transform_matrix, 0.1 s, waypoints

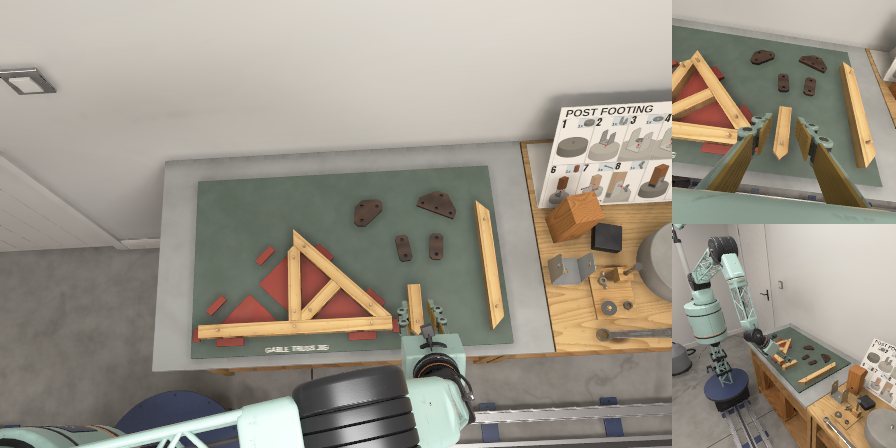R 357 -768 100, 64 -1 -76, -1 -100 0, 48. Base. Camera 131 -610 1408, 33 2 -94, -6 -100 -4
matrix: 0.764 -0.010 0.645 0.357 -0.008 -1.000 -0.006 -0.768 0.645 -0.001 -0.764 0.100; gripper: 0.048
base: 0.000 0.000 0.000

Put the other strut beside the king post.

matrix: 0.768 -0.004 0.641 0.369 -0.002 -1.000 -0.004 -0.767 0.641 0.002 -0.768 0.062
